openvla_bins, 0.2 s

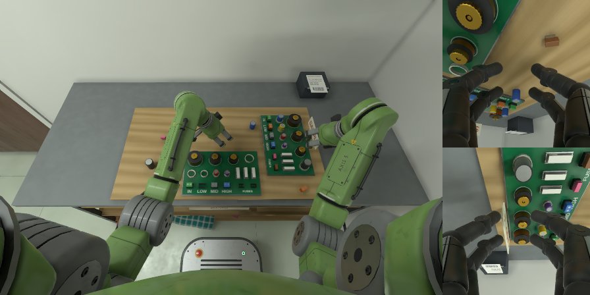R 340 -22 704, 0 17 99, -100 0 0, 37, tips 18 -27 146, 18 26 146, -18 26 147, -18 -26 147. L 3 -50 787, 37 25 90, -54 -73 42, 35, tips 18 26 147, 18 -25 147, -18 -26 146, -18 26 146. Base. Head 0 60. Camera 745, 0 -50 -87

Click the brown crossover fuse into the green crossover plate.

128 128 128 128 128 128 75 128 128 128 128 128 128 128 128 128 128 128 128 110 113 148 121 108 112 73 128 128 128 128 128 128 128 128 128 128 128 128 128 128 128 128 128
